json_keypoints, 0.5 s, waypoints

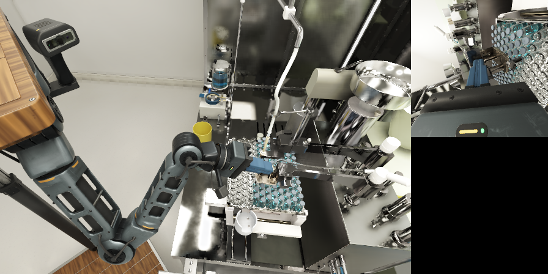R 727 -352 1189, 74 -57 -37, -29 23 -93, 0. Camera 400 -500 1686, 41 51 -76, 78 -62 0
{"arm": {"points": [638.3, -283.4, 1232.9, 729.6, -353.8, 1197.9, 723.8, -349.2, 1179.3]}}

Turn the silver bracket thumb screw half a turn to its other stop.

{"arm": {"points": [633.0, -317.5, 1227.3, 734.9, -373.4, 1194.9, 726.8, -369.1, 1171.6]}}
